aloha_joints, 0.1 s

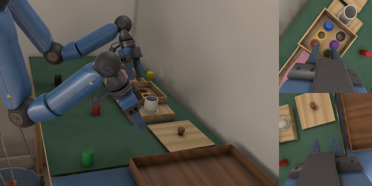R joints 28 8 127 15 -107 -21, 490 -374 89, 50 1 -86, 1 -100 -1, 45. L joints -15 30 94 19 -105 -37, 606 -2 98, 21 -39 -90, -87 -49 1, 43. Torso joints 547. Base. Camera 156 -1178 563, 35 85 -39, 94 -33 11
[-0.267, 0.529, 1.649, 0.337, -1.838, -0.649, 0.46, 0.493, 0.133, 2.208, 0.258, -1.862, -0.363, 0.47, 0.547, 0.000, 0.000, 0.000]

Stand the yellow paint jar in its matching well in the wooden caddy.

[-0.237, 0.544, 1.635, 0.299, -1.822, -0.585, 0.46, 0.493, 0.133, 2.208, 0.258, -1.862, -0.363, 0.47, 0.547, 0.000, 0.000, 0.000]
